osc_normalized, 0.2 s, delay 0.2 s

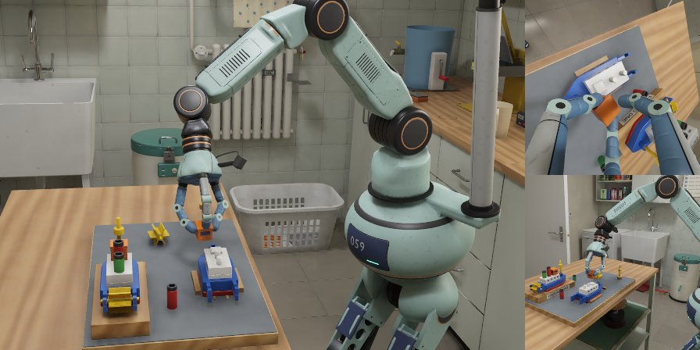R 561 36 139, 19 50 -85, 96 9 27, 29, tips 0 -25 146, 16 9 145, -21 12 146. Base. Camera 1234 1144 676, -56 -76 -31, -81 58 3

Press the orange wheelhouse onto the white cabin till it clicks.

[-0.013, 0.027, -0.016, 0.005, 0.009, -0.027, 0.81, 0.000, 0.000, 0.000, 0.000, 0.000, 0.000, 0.000, 0.000, 0.000, 0.000, 0.000, 0.000]
